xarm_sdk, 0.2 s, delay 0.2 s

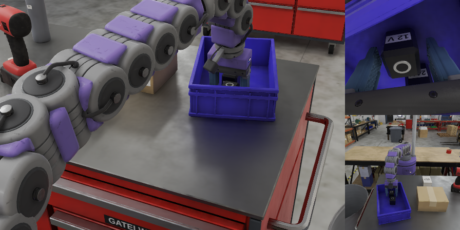R 705 -319 33, 14 -4 -99, 31 95 1, 66. Camera -268 -290 578, 84 10 -53, 10 -99 -2
arm.set_servo_cartesian([705.2, -319.1, 33.1, 179.6, 8.4, 162.0])
arm.set_gripper_position(598)

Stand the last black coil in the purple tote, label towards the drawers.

arm.set_servo_cartesian([698.8, -316.7, 72.4, 179.7, 8.3, 162.0])
